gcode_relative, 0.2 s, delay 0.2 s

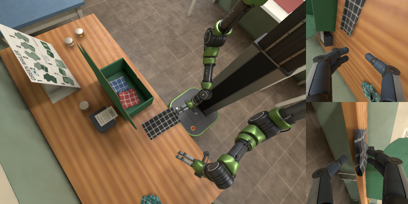R 401 -78 -7, 97 -9 -21, 21 -2 98, 47, tips 0 -33 146, 12 31 147, -12 32 147. L 589 127 143, 23 -63 -74, -25 70 -67, 39, tips 0 29 146, 12 -28 146, -12 -28 147. Base. Camera 765 -52 934, -28 -19 -94, -79 60 12

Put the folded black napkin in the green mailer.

T1 G91 G1 X0.3 Y0.1 Z-0.1 A0.0 B0.0 C0.0 S47.2
T2 G91 G1 X0.0 Y0.0 Z0.0 A0.0 B0.0 C0.0 S39.5
